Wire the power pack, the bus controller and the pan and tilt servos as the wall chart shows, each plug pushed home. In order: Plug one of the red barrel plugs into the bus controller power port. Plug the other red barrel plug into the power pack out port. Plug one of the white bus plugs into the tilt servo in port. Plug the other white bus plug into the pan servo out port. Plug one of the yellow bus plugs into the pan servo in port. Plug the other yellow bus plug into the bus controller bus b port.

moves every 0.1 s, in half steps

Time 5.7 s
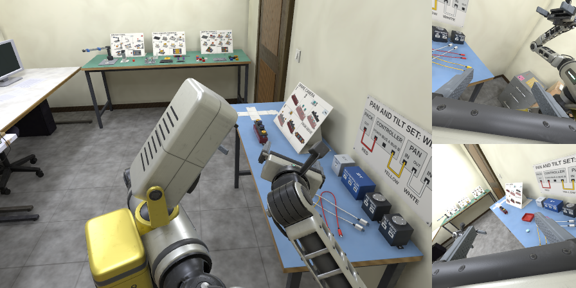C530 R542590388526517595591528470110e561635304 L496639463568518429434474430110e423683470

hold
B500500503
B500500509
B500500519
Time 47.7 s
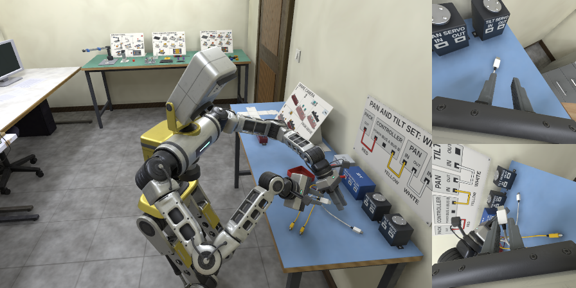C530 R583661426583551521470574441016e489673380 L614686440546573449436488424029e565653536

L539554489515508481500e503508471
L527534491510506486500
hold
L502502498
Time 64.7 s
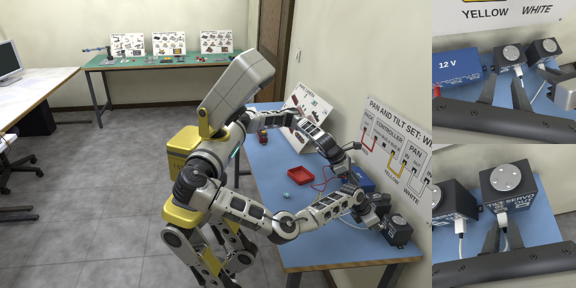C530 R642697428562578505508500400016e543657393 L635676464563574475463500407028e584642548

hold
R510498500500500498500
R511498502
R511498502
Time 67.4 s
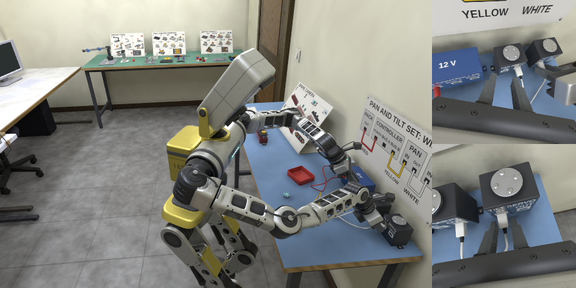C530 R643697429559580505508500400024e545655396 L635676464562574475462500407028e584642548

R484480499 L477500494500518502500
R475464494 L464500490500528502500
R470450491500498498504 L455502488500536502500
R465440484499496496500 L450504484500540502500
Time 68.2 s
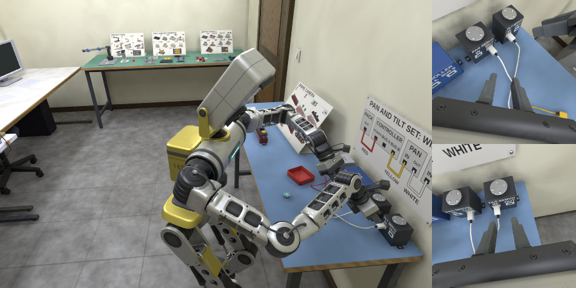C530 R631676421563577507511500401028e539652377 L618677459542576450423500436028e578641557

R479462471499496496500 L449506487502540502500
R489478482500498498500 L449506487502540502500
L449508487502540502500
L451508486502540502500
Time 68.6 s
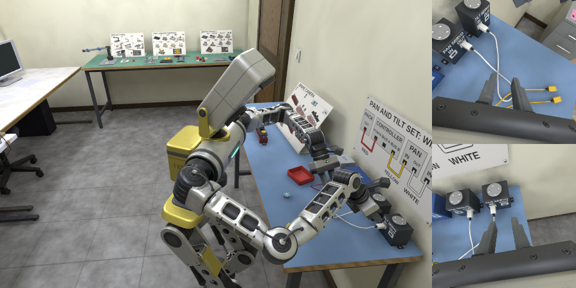C530 R628671417564576508513500401028e537651372 L607678456525577441408500461028e577640559

L451508486502540502500
L451508486502540500500e502498500
L451510486502540500500e505496495
L451510486502540500500
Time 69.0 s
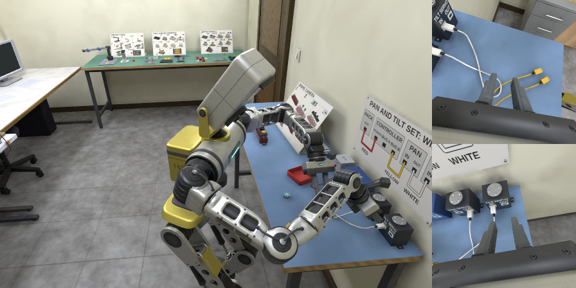C530 R628671417564576508513500401028e537651372 L596680453507578438401501489028e577640558

L451512488502540502500
L451514488502540502500
L453516486502540500500
L453518486502540500500
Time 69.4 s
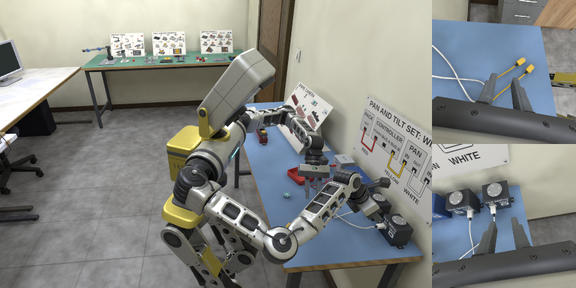C530 R628671417564576508513500401028e537651372 L586683450489579439402500519028e579642555

L455518488502540500500
L457520487502540500500
L459524487502540500500
L463526486502538500500
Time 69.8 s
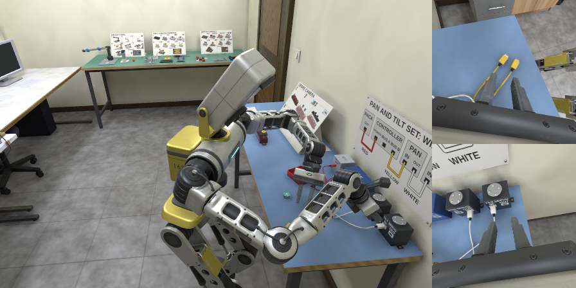C530 R628671417564576508513500401028e537651372 L578687448474580445410500544028e583645549

L465528486502538500500
L471524487502532500500
L480518491502524500500
L489510496500514500500
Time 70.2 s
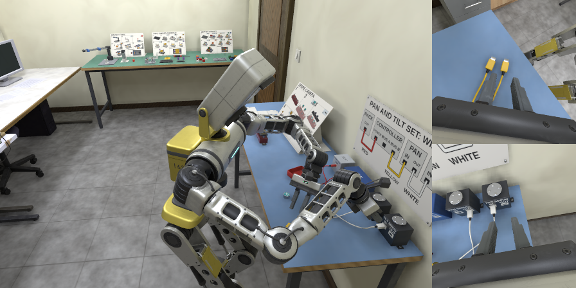C530 R628671417564576508513500401028e537651372 L571692445461580455424500565028e585649541

hold
hold
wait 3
R500502500
hold
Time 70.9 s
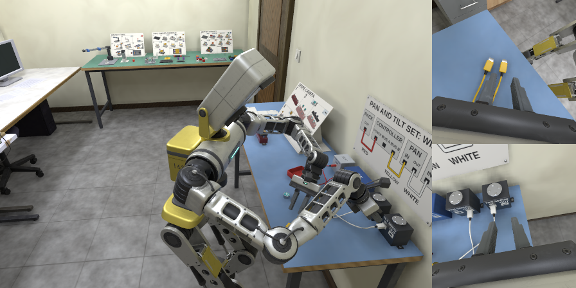C530 R628671417564576508513500401028e537651372 L570693445459580456427500568028e585649541

R502502500
hold
hold
L495510493
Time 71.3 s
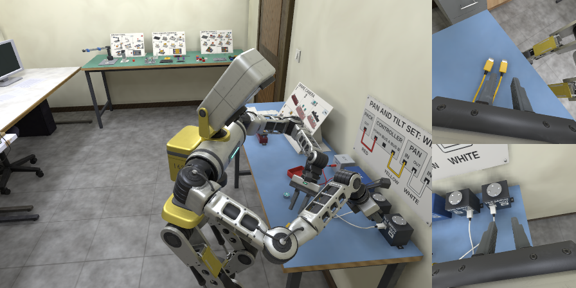C530 R628672417564576508513500401028e537651372 L570693445459580456427500568028e585649541

L489522486
L484532478
L482536477
L482534479
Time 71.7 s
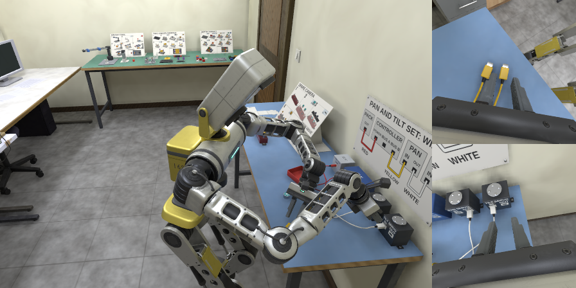C530 R628672417564576508513500401028e537651372 L566700440459580456427500568028e586653537

L485530482
L489522486500502498500
L492516491
L495508497500500500500
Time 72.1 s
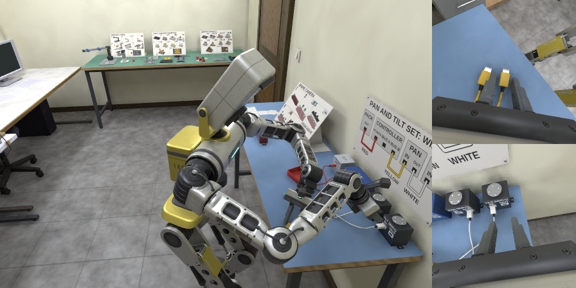C530 R628672417564576508513500401028e537651372 L564704438459580457427500569028e586655534

hold
hold
L500498500500500500472
hold
hold
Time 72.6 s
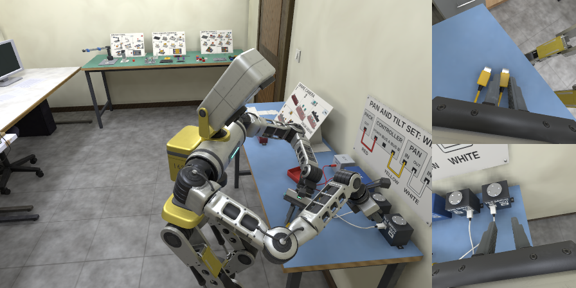C530 R628672417564576508513500401028e537651372 L564704438459580456427500568016e586656534

hold
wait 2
L500488500
L502474500500498500500e507480503
L504460501500490500500
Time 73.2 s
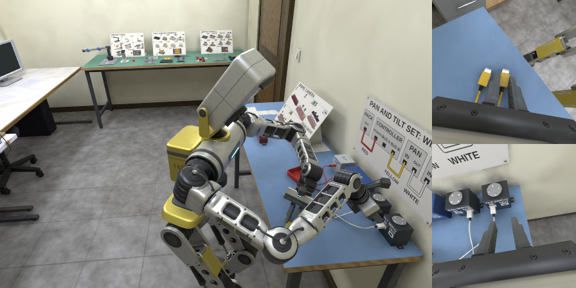C530 R628672417564576508513500401028e537651372 L564702438459580456427500568016e587654534

L506454501500482500500
L510452500500474500500
L514454500498466500500
L516456499498462500500
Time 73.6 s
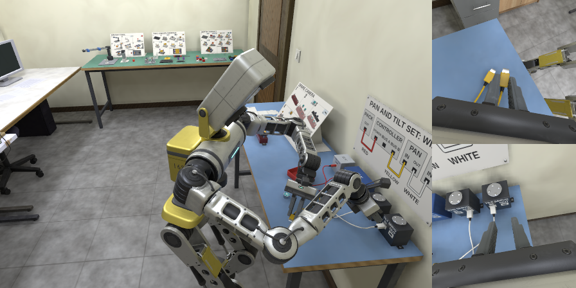C530 R628672417564576508513500401028e537651372 L566692438468580449415500553016e587649538

L520458500500462500500
L525460504500462502500
L532462507498462500500
L534468508498462500500
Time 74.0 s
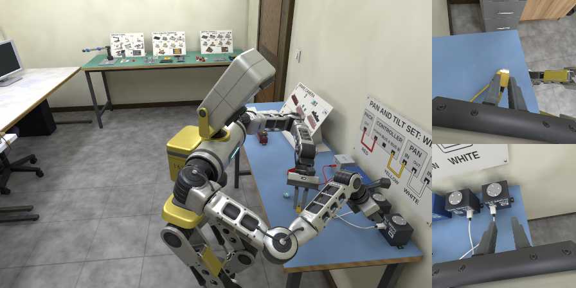C530 R628672417564576508513500401028e537651372 L571684438481580443405500531016e586645542

L536470508500462500500
L540474509500462500500
L545478510500462500500
L547482512500462500500
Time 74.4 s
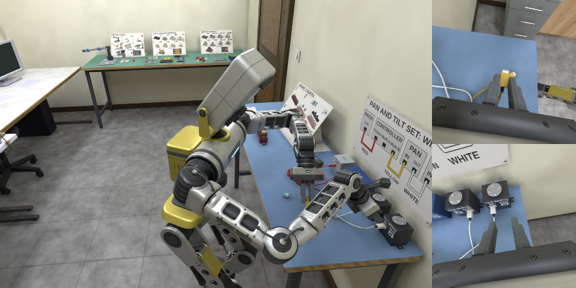C530 R628672417564576508513500401028e537651372 L580677441500580439400500500016e585642546

L547484512500462500500
L547488514498462498500
L550492516498462498500
L550496516500462500500
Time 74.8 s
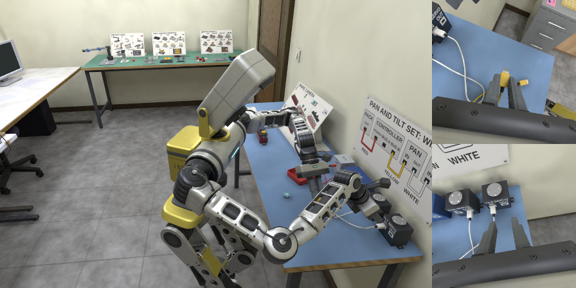C530 R628672417564576508513500401028e537651372 L589675443515579440403500475016e584641548

L550498516500462500500e500492502
L549500514500462500500
L550502516500462498500
L547506514500462498500
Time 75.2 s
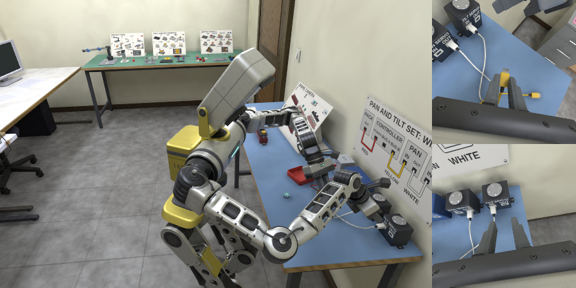C530 R628671417564576508513500401028e537651372 L600674446531579447414500449016e584640547

L548508516500462500500
L548510516500462500500
L548512516500462498500
L545516514500462498500
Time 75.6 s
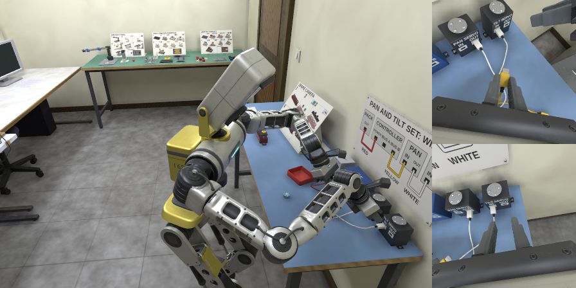C530 R628672417564576508513500401028e537651372 L610676450545579458431500427016e586642544

L543518515500462500500
L543520515500464500500
L541522515500462498500
L539524513500462498500e509508472
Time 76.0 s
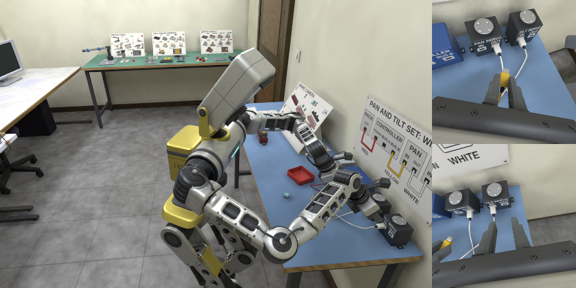C530 R628672417564576508513500401028e537651372 L620681453556578473457500410016e587644540

L539526513500462498500
L537528514500462500500
L533532512500462500500
L530532511500462498500
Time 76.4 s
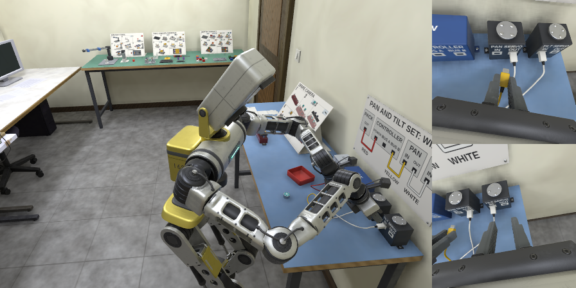C530 R628672417564576508513500401028e537651372 L628687456562578490484500401016e589647533

L528532511500464498500
L524528510500470500500
L519520507500478500500
L511510502500488500500
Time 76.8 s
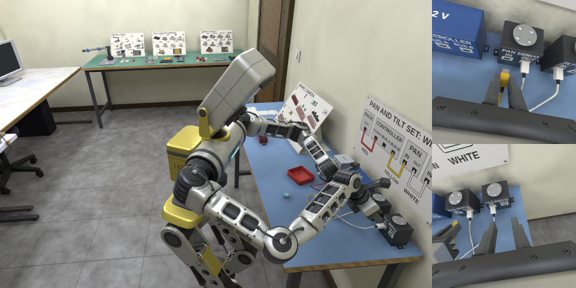C530 R628672417564576508513500401028e537651372 L633692458563578503505500400016e589650527

hold
hold
hold
L508504501500500502500
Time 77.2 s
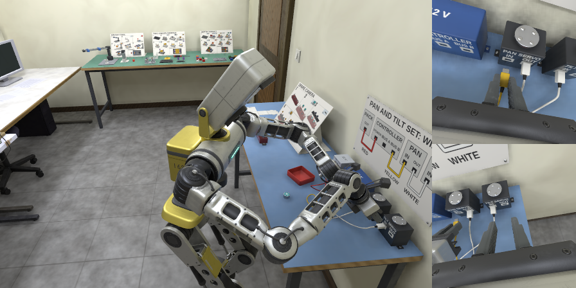C530 R628672417564576508513500401028e537651372 L634693458563578505508500400016e589651527

L516508501501500504500
L522508500499500506500
L522506500
L520502500
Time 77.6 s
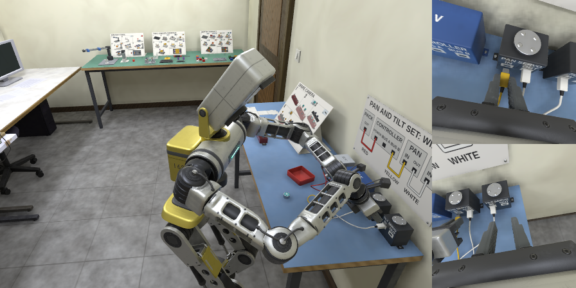C530 R628672417564576508513500401028e537651372 L638695458560580505509500400016e590651526

L516500501
L516500501
L514500501500500502500
L516498501500500500500
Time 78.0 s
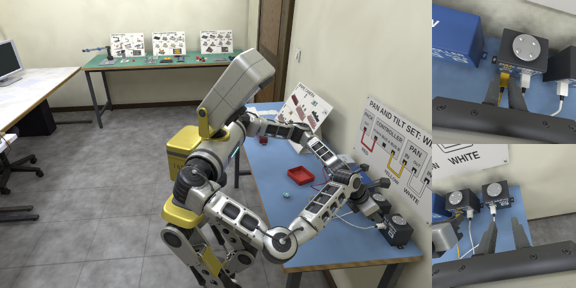C530 R628671417564576508513500401028e537651372 L641695458559581505508500400016e590650525

L521498502
L523500502
L523500502
hold
